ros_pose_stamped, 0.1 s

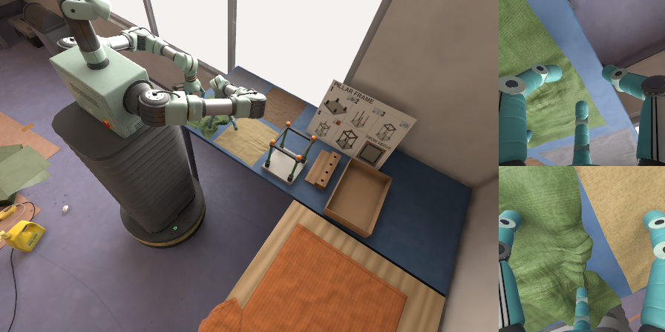R 425 -196 818, 0 -10 -100, -86 -50 5, 142, tips 0 -81 147, 71 41 146, -70 41 147. L 428 20 838, 0 0 -100, 0 100 0, 55, tips 0 35 146, 31 -18 147, -31 -18 147. Base. Camera -296 -799 1875, 46 26 -85, 59 -81 7
right_pose: {position: {x: 0.4255, y: -0.1957, z: 0.8182}, orientation: {x: 0.867, y: -0.496, z: 0.024, w: 0.043}}
right_gripper: {position: 0.1421}
right_thumb: {thumb_x: 0.0000, thumb_y: -0.0809, thumb_z: 0.1467}
right_index: {index_x: 0.0709, index_y: 0.0414, index_z: 0.1465}
right_middle: {middle_x: -0.0696, middle_y: 0.0406, middle_z: 0.1474}
left_pose: {position: {x: 0.4275, y: 0.0197, z: 0.8383}, orientation: {x: -0.001, y: 1.000, z: 0.000, w: 0.000}}
left_gripper: {position: 0.0546}
left_thumb: {thumb_x: 0.0000, thumb_y: 0.0354, thumb_z: 0.1465}
left_index: {index_x: 0.0305, index_y: -0.0176, index_z: 0.1467}
left_middle: {middle_x: -0.0305, middle_y: -0.0178, middle_z: 0.1469}
base: {forward: 0.0000, left: 0.0000, turn_left: 0.000}

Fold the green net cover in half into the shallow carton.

right_pose: {position: {x: 0.4256, y: -0.1981, z: 0.8178}, orientation: {x: 0.867, y: -0.496, z: 0.027, w: 0.045}}
right_thumb: {thumb_x: 0.0000, thumb_y: -0.0795, thumb_z: 0.1475}
right_index: {index_x: 0.0712, index_y: 0.0418, index_z: 0.1468}
right_middle: {middle_x: -0.0666, middle_y: 0.0406, middle_z: 0.1484}
left_gripper: {position: 0.0547}
left_thumb: {thumb_x: 0.0000, thumb_y: 0.0355, thumb_z: 0.1464}
left_index: {index_x: 0.0306, index_y: -0.0177, index_z: 0.1466}
left_middle: {middle_x: -0.0306, middle_y: -0.0179, middle_z: 0.1468}
base: {forward: 0.0000, left: -0.0001, turn_left: 0.000}
